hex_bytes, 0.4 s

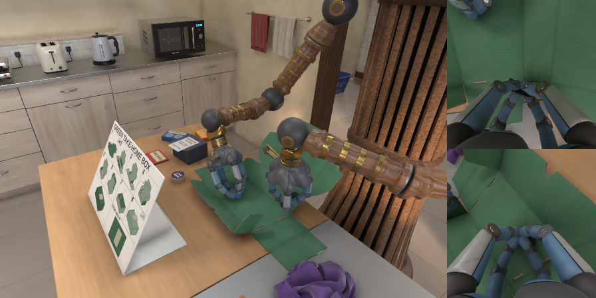R 34 671 835, 28 83 -47, -45 55 70, 2, tips 0 -18 178, 12 -6 177, 0 4 171, -12 -6 176. L 199 617 734, 9 97 21, 23 -23 95, 4, tips 0 7 179, 10 -2 180, -1 -17 175, -16 -2 176. Base. Camera 1487, -1 50 87, 100 1 0

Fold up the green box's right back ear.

805802803800800800F6B8008008008008008008008008008008008009567798B858662FAD8FFF8008008008008008008077F98097F2819814800800800
